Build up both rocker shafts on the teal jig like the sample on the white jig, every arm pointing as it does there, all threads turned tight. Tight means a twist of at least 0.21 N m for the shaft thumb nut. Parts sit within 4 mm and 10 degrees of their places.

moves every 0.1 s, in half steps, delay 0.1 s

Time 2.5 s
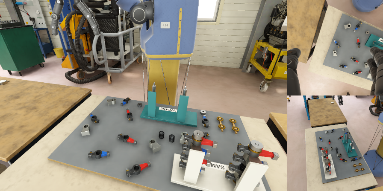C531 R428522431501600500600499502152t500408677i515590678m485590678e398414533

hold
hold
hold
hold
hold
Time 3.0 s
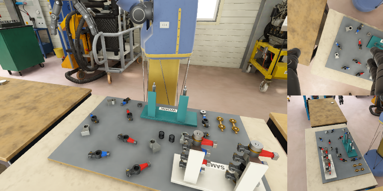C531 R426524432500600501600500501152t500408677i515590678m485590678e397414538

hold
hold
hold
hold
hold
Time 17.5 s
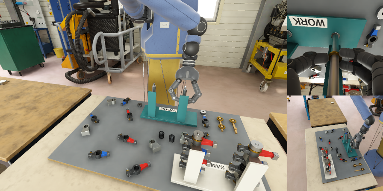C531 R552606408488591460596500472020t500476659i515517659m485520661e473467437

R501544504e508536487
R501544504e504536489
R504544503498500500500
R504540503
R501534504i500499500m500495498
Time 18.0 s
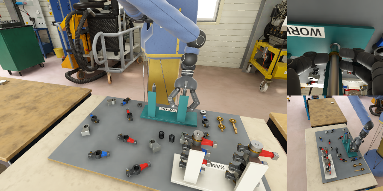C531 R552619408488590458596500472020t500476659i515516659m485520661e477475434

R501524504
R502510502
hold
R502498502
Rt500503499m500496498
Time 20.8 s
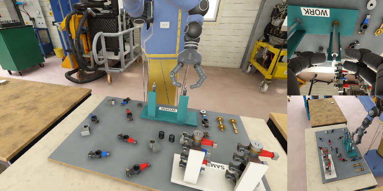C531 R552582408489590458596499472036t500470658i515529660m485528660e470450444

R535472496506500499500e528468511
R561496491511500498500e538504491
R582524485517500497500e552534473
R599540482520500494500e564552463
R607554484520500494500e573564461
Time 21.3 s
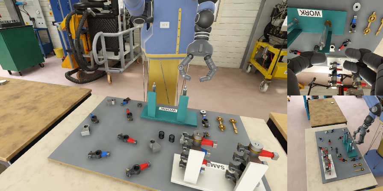C531 R564576406490593465596500472036t500470658i515529660m485528660e480443446

R607558486520500494500e574568463
R605564485520500492500e576574465
R601564484518500491500
R600572486518500493500
R594574485518500493500
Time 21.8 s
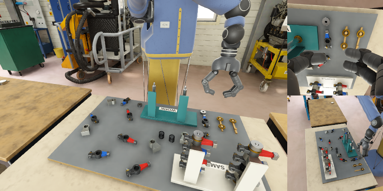C531 R593593402495599485596501472036t500470658i515529660m485528660e502462437

R588578486516500493500e576584484
R575576490513500494500
R552562494507500495500e543576490
R527546497503500496500e518562491
R506524499
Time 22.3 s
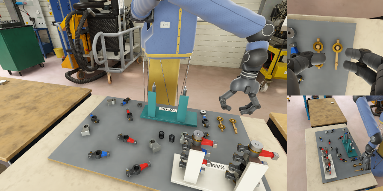C531 R615614399499600500596501472036t500470658i515529660m485528660e521483433

hold
R500496502
hold
R502502502
R500522502
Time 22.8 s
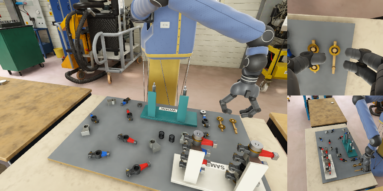C531 R616617399500600500596500472036t500470658i515529660m485528660e522486433

R498542502
R498544502
R500536502
R502518502
R501504504
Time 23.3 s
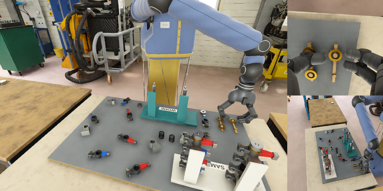C531 R615626399500600500596500472036t500470658i515529660m485528660e522493432

hold
hold
Rt500505500i500496500m500496500
Ri500495500m500495500
Rt500505500i500495500m500495500
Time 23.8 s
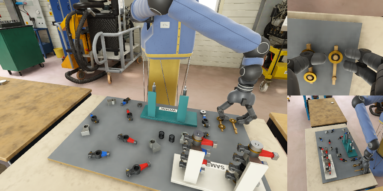C531 R615627399500600500596500472035t500471658i515528660m485528660e522494432

Rt500503500i500495500m500495500
Ri500495500m500495500
Rt500502500i500495500m500495500
Rt500503500i500495500m500495500
Rt500498500i500495500m500500499
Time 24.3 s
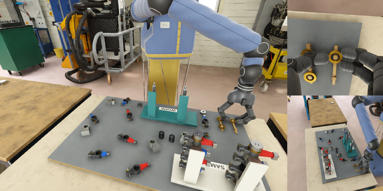C531 R615627399500600500596500472022t500476659i515521660m485521660e522494432

Ri500495500m500500499
Rt500502499i500499500m500498499
Rt500504498i500499499m500497499
Rt500504499i500501499
Ri500500499
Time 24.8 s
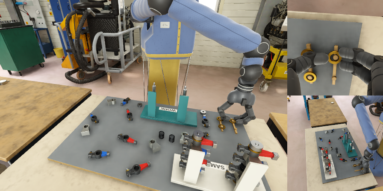C531 R615627399500600500596500472021t500475659i515517660m485520660e522494432

Rm500496499
hold
hold
R502490500
R502480500
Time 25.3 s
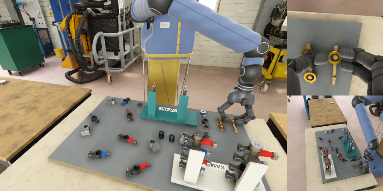C531 R615627399500600500596500472021t500476659i515517659m485520661e522494432

R500470502
R495462503e493474503
R485440505e483460503
R470416509e463446503
R449406513e438436505
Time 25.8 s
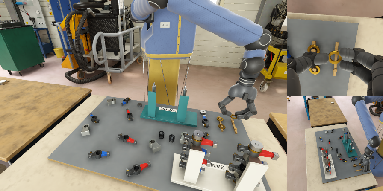C531 R613615399500600500596500472020t500476659i515517660m485520661e516483432

R430404515t500504499i500499500m500495498e421432508
R415410519
R406418521t500504498
R400428522e401452516
R396434525m500494497e396452521
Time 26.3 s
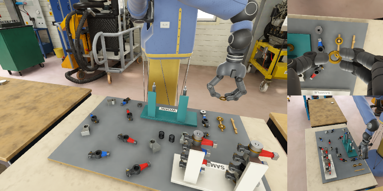C531 R594593403501600499596499472020t500476659i515517660m485520661e496468434

R396440525e397458525
R392444524e394462531
R387452526e392470534
R385456527e391474538
R383462527e392480543
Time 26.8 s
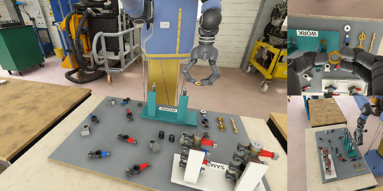C531 R563578409501600499596499472020t500476659i515517660m485520661e465456442

R383470527e394486545
R381480528e391494549
R383490527e397502550
R392508524e406514545
R410526522e427524533
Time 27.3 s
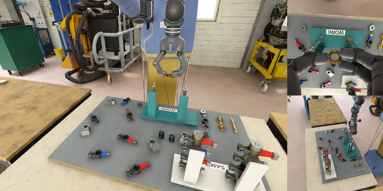C531 R530571416501600499596499472020t500476659i515517660m485520661e434452456

R442538514e454528516
R476538508
R495524505
hold
hold
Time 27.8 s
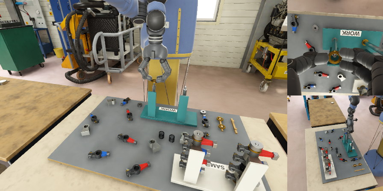C531 R516580419500600500596500472020t500476659i515517660m485520661e423458460

hold
R500508500
R500522498
R500524500
R502520502
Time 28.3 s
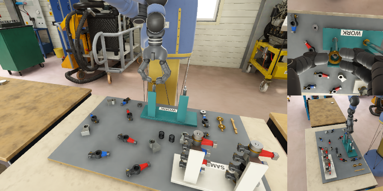C531 R516582418500600500596500472020t500476659i515517660m485520661e423459459

R504516503
R504516503
R501520504491500502500e499510496
R501528504483500505500e503508494
R503538507472500507500e510512490
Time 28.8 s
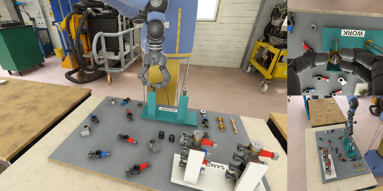C531 R516588418500600498596500472020t500476659i515517660m485520661e423462458

R503544507466500510500
R505544507463500511500
R505544507463500511500
R505542507470498509500
R503542507480498506500
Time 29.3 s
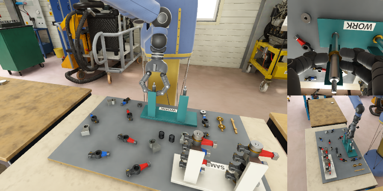C531 R516600418491594468596499472020t500476659i515517660m485520661e431466451

R503542507489500504500e525530476
R501544504e516532483
R501544504498500502500e507536485
R503544505e503540486
R503544505e502540488
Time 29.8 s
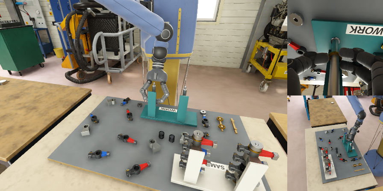C531 R516613418488590459596500472020t500476659i515516660m485520661e438474445

R501542506e502540490
R503532505498500500500e501532492
R503522505
R503510507
R503502507
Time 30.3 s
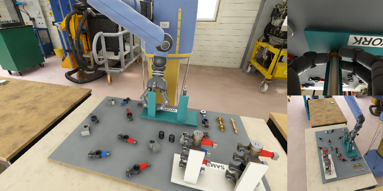C531 R516623418488590458596499472020t500476659i515516660m485520661e440482442

hold
hold
Rt500502499m500496498
Rt500501500m500498499
Rt500499500i500501500m500501500
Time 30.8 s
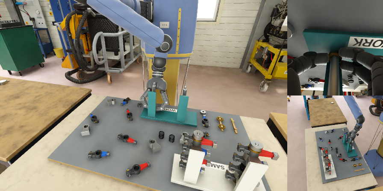C531 R516624419489590458596499472020t500476659i515516660m485520661e440482442

Rt500498500i500503500m500502500
Rt500496500i500504500m500504500
Rt500495500i500505500m500505500
Ri500508500m500505499
Rt500499499
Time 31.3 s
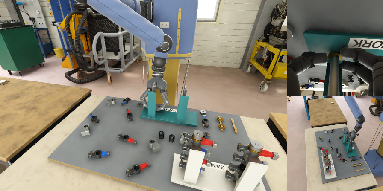C531 R516624419489590458596499472027t500472659i515520660m485524661e440482442

Ri500506501
Ri500504501
R502494500i500503501
R502474500
R502446502i500501500
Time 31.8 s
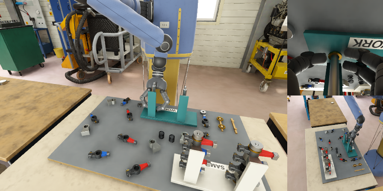C531 R516623419489590458596499472033t500471658i515527660m485527660e440482442

R502416502i500500499e483440523
R502394500i500499499e482424531
R504376501i500499500e478416541
R502372500e475416546
R502374500e474420550
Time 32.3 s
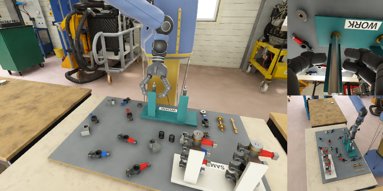C531 R516600419489590458596499472033t500471658i515527660m485527660e436464449

R502384500e477430547
R502410502e483450537
R502436500e487466526
R502470500
R504490501
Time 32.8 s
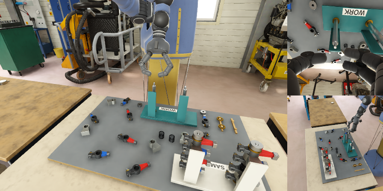C531 R516573419489590458596499473033t500471658i515527660m485527660e431446461

hold
hold
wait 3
R504496503
hold
hold
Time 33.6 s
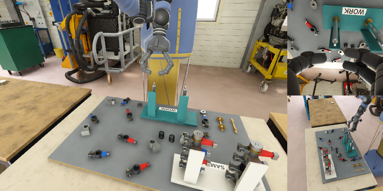C531 R516572419489590458596499472033t500471658i515527660m485527660e432445461

hold
Rt500498503i500503503m500502503
R502498502t500486513i500516513m500516513
Rt500461521i500539520m500539520
Rt500448517i500549516m500549516
Rt500453506i500543506m500543506
hold
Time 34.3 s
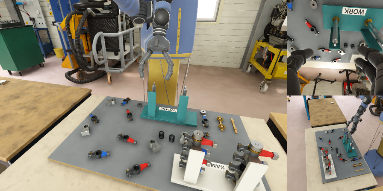C531 R516572419489590458596499472118t500428680i515569681m485569680e432445461

Rt500487497i500515498m500515498
Ri500508498
Rt500497499i500505499m500505499
R497500495t500508500i500491500m500490500
R488506479500504500500t500512500i500488500m500488500
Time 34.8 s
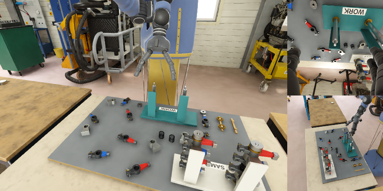C531 R516572419489590458596499472152t500408677i515590678m485590678e432445461

R473520458500508498500t500511500i500489500m500489500
R461538440500510498500t500509499i500490499m500490499
R451552428498512498500t500507499i500490499m500490499e467554494
R448558421498512498500t500506500i500489500m500489500e469554494
R448560419498512498500t500506500i500489500m500490500e471558492
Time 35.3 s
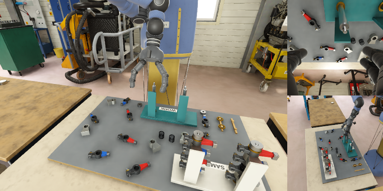C531 R506582403487590460593498464123t500425677i515571678m485570678e426454460

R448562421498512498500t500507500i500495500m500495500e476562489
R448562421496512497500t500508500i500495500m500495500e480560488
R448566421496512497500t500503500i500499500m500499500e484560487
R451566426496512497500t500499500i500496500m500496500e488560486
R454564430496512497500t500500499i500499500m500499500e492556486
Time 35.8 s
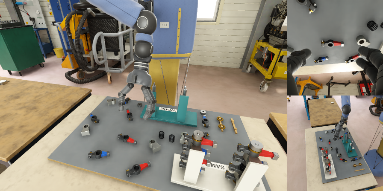C531 R492601380484591462588496453107t500433677i515563678m485563678e421469456

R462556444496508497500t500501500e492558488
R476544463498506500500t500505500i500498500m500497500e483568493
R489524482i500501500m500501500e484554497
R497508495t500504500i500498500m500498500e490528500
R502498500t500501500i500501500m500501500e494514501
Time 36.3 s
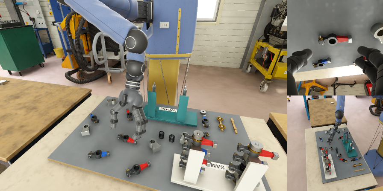C531 R484613368483591462585494448102t500436677i515561678m485561678e419484453

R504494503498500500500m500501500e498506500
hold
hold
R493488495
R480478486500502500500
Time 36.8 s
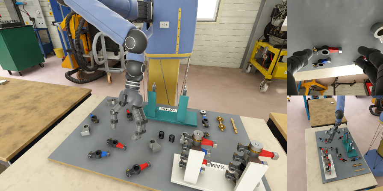C531 R484613368483591461585494448103t500436677i515561678m485561678e418484454

R465482479
R456494473500502500500
R463508479
R480514488500502500500e498510500
R493510497
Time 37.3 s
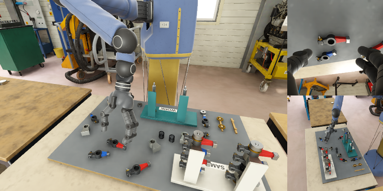C531 R474612362483591462584494446103t500436677i515561678m485561678e414485456

hold
hold
hold
R500520500
R500542498498500502500
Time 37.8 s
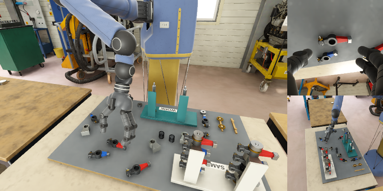C531 R474613362482591462584494446103t500436677i515561678m485561678e415485456

R502546500
R502536500
R502518502
hold
hold
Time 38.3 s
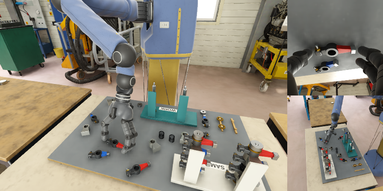C531 R474623361482590461584494446103t500436677i515561678m485561678e416492454

R502496502
Rt500505500i500496500m500496500
Rt500513500i500488500m500488500
hold
Ri500489500m500489500
Rt500498500i500498500m500501500
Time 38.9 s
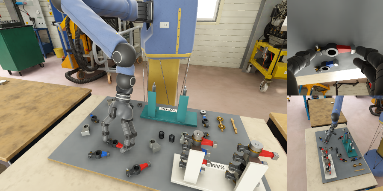C531 R474623361482590461584494446088t500444677i515556678m485553678e416492454

Rt500503500i500493500m500499500
Rt500510500i500489500m500495500
Rt500513499i500488499m500492499
Rt500516499i500484499m500489499
Rt500516499i500482499m500491499
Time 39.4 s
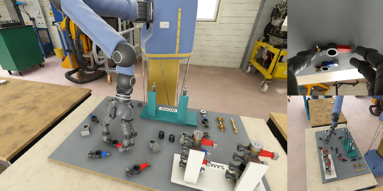C531 R474623361482590461584494446083t500445677i515555678m485545678e416492454

Rt500516498i500480498
Rm500496499
Rm500498500
R502492502
R504476503e500490502
R511458506e502480502
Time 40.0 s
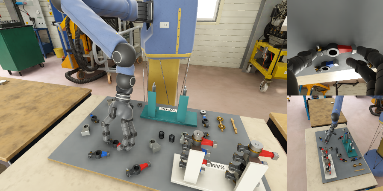C531 R474623361482590461584494446077t500447676i515557678m485537677e415492454

R529442518500498500500e506472501
R551434530e513468498
R572426538500498500500e522460494
R585428547502496500500e533458488
R591432548502496500500e537462485
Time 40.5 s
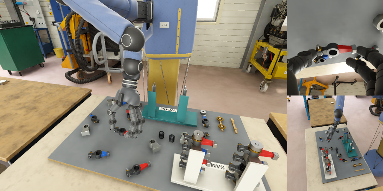C531 R484608367483590460585493447077t500447676i515557678m485537677e418482454

R590434550502496500500e542464483
R594436550502496500500e546462482
R596438553500496500500e552462481
R598440553500496500500e556462482
R597440555502496500500e560462483
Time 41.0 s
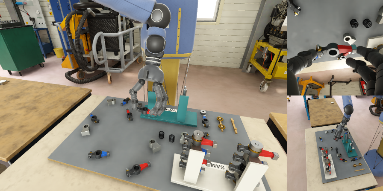C531 R510590382484590460587493451077t500447676i515557678m485537677e433468450

R599442555502496500500e565462482
R598448553502496500500e568464482
R600450553502496500500e572466483
R598456553502496500500e576462488
R592462550500496500500e589432501
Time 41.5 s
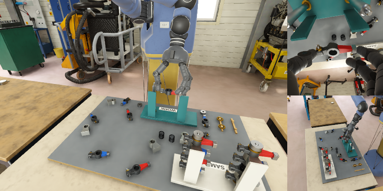C531 R534577396486590460589494454077t500447676i515557678m485537677e449458446

R581476546e597412514
R558492535500498498500e569444511
R536506523502498498500e533490498
R513508508e507510493
hold
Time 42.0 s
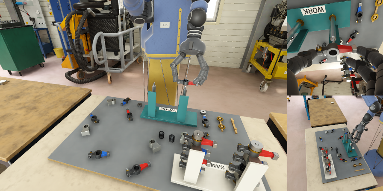C531 R552573406486590459590494456077t500447676i515557678m485537677e470443448

hold
hold
R506496503
hold
hold
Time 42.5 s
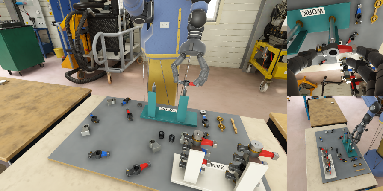C531 R553574406487591460590493456077t500447676i515557678m485537677e471443447

R502498500
hold
hold
hold
R501508506
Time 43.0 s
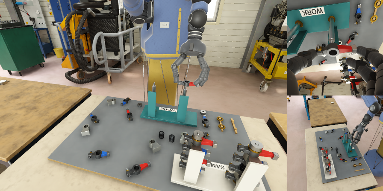C531 R553574406487591460590493456077t500447676i515557678m485537677e471444447

R500520508498498502500
R501522504
R502518502500500500500
R502516502
R502516502
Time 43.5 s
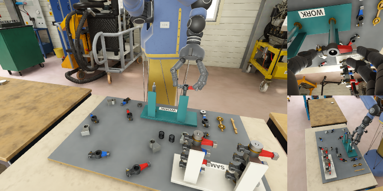C531 R552579407487590459590494457077t500447676i515557678m485537677e472447445

R504522503e504516491
R504530503e507522487
R504546503e508538481
R503560505e510548478
R503568505e508550477
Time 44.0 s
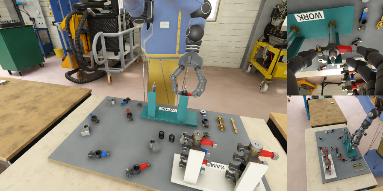C531 R552590407487590459590494457077t500447676i515557678m485537677e474452442

R503568505e510552478
R503568505e510554478
R503566505e508554479
R503562505500498500500e503550482
R503556505500496500500e499546486
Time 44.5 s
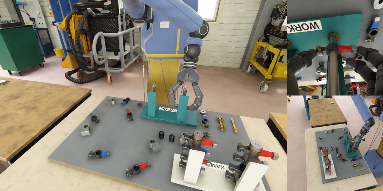C531 R552609407487590459590494457077t500447676i515557678m485537677e478465436

R503540505498494500500
R503524505
R503508505500498500500
R503500505
hold
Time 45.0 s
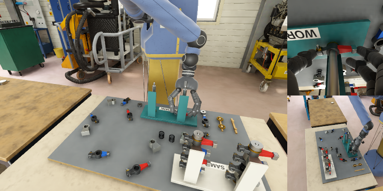C531 R552618407488590459591494460077t500447676i515557678m485537677e479473434

hold
R503498505t500507500i500489500
Rt500499500i500499500
Rt500498500i500501500m500502500
Rt500497500i500503500m500503500
